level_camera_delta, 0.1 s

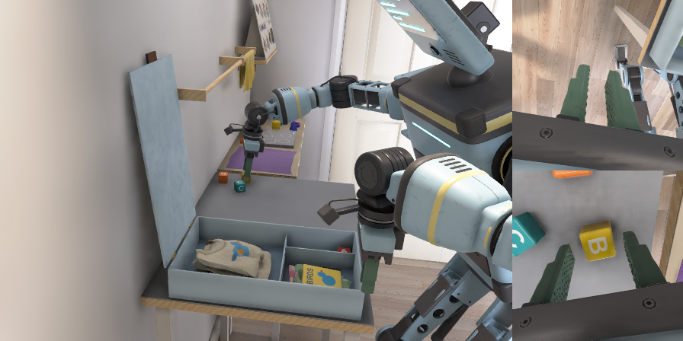R -11 604 1469, -12 99 -1, -7 0 100, 51. L 211 469 650, 0 100 0, 15 0 99, 18. Base. Camera 648, 1 38 92, 100 -4 0

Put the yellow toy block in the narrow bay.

R498514500500500500500 L500500500 B500500500
